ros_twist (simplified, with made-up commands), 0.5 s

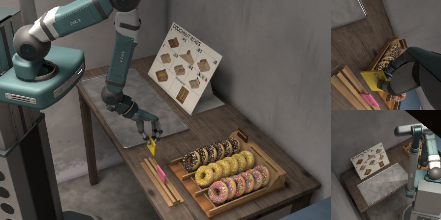R 420 102 914, 29 -29 -91, 70 72 0, 0, tips 15 39 124, 21 54 125, 5 55 125. Base. Camera 836 -1047 1903, -25 78 -57, 95 31 1

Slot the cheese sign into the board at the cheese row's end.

twist: {linear: {x: 0.004, y: 0.002, z: 0.009}, angular: {x: 0.00, y: 0.00, z: 0.00}}
gripper: {position: 0.000}
thumb: {thumb_x: 0.000, thumb_y: 0.000, thumb_z: 0.000}
index: {index_x: 0.000, index_y: 0.000, index_z: 0.000}
middle: {middle_x: 0.000, middle_y: 0.000, middle_z: 0.000}
cmd_vel: {linear: {x: 0.000, y: 0.000}, angular: {z: 0.000}}
